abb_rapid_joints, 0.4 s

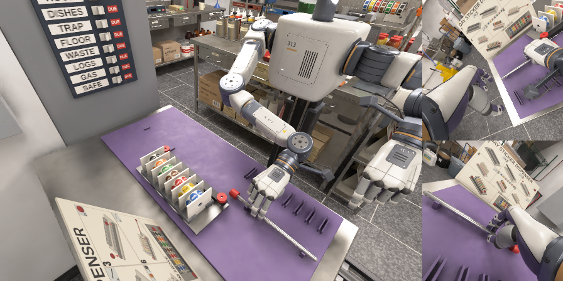R joints 67 -15 -93 66 7 -81 92, 598 210 36, 41 0 -91, 91 1 41, 8, tips 15 35 124, 24 57 126, 7 57 125, -10 40 65, -21 39 59. L joints 92 85 -84 123 71 -67 41, 486 370 184, 0 0 -100, -100 0 0, 46, tips 15 -5 125, 15 -88 125, 6 -44 74, -10 -40 66, -21 -39 59. Torso joints 721. Base. Camera 930 323 568, -55 -53 -65, -71 70 4
T_ROB_R: MoveAbsJ [66.6,-14.9,-93.0,66.4,6.5,-80.7,91.6], vmax, fine, tool0;
T_ROB_R: g_MoveTo 7.6;
T_ROB_R: Set_thumb [15.0,34.5,124.5];
T_ROB_R: Set_index [24.0,57.0,125.7];
T_ROB_R: Set_middle [6.6,57.3,125.5];
T_ROB_R: Set_ring [-9.8,40.2,65.4];
T_ROB_R: Set_little [-21.5,39.0,59.0];
T_ROB_L: MoveAbsJ [91.6,85.4,-84.4,122.6,70.6,-67.1,41.1], vmax, fine, tool0;
T_ROB_L: g_MoveTo 45.9;
T_ROB_L: Set_thumb [15.2,-5.2,124.5];
T_ROB_L: Set_index [15.2,-88.2,125.4];
T_ROB_L: Set_middle [6.2,-43.9,74.4];
T_ROB_L: Set_ring [-9.8,-40.0,65.9];
T_ROB_L: Set_little [-21.4,-38.8,59.4];
Set_torso [721.3];
Set_base [0.0,0.0,0.0];

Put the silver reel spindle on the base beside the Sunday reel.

T_ROB_R: MoveAbsJ [68.9,-10.4,-89.3,74.2,9.3,-84.5,88.4], vmax, fine, tool0;
T_ROB_R: g_MoveTo 0.0;
T_ROB_R: Set_thumb [17.0,51.7,118.7];
T_ROB_R: Set_index [22.3,49.1,122.8];
T_ROB_R: Set_middle [6.1,50.3,121.5];
T_ROB_R: Set_ring [-9.7,40.2,61.0];
T_ROB_R: Set_little [-20.0,39.0,54.7];
T_ROB_L: MoveAbsJ [91.6,85.2,-84.4,122.7,70.5,-67.3,41.2], vmax, fine, tool0;
T_ROB_L: Set_thumb [15.5,-4.8,124.6];
T_ROB_L: Set_index [15.2,-88.0,125.4];
T_ROB_L: Set_middle [6.2,-43.9,74.5];
T_ROB_L: Set_ring [-9.8,-39.8,65.9];
T_ROB_L: Set_little [-21.2,-38.8,59.5];
Set_base [0.0,0.1,0.0];
